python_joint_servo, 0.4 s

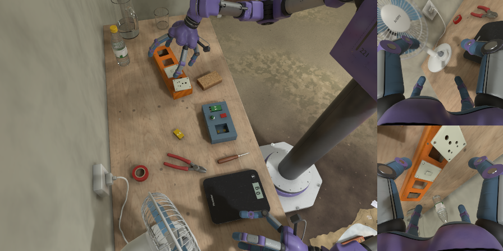R joints 17 45 104 76 -109 55, 637 -491 148, 47 -6 -88, 87 -17 47, 175, tips 0 -97 179, 98 0 179, 0 97 179, -97 0 179. L joints 6 29 97 94 -50 51, 709 279 131, 77 -58 -27, -60 -80 -1, 137, tips 0 79 179, 78 0 179, 0 -78 179, -78 0 179. Camera 884 283 947, -20 -46 -86, -92 39 0
right.servo_j([0.299, 0.783, 1.814, 1.325, -1.908, 0.960])
right.gripper.move(0.175)
right.move_thumb(0.000, -0.097, 0.179)
right.move_index(0.098, 0.000, 0.179)
right.move_middle(0.000, 0.097, 0.179)
right.move_ring(-0.097, 0.000, 0.179)
left.servo_j([0.107, 0.507, 1.691, 1.634, -0.871, 0.885])
left.gripper.move(0.137)
left.move_thumb(0.000, 0.079, 0.179)
left.move_index(0.078, 0.000, 0.179)
left.move_middle(0.000, -0.078, 0.179)
left.move_ring(-0.078, 0.000, 0.179)

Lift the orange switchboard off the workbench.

right.servo_j([0.377, 0.820, 1.651, 1.452, -2.001, 0.493])
right.gripper.move(0.176)
right.move_index(0.097, 0.000, 0.179)
right.move_middle(0.000, 0.098, 0.179)
left.move_thumb(0.000, 0.078, 0.179)
left.move_index(0.079, 0.000, 0.179)
left.move_middle(0.000, -0.079, 0.179)
left.move_ring(-0.079, 0.000, 0.179)
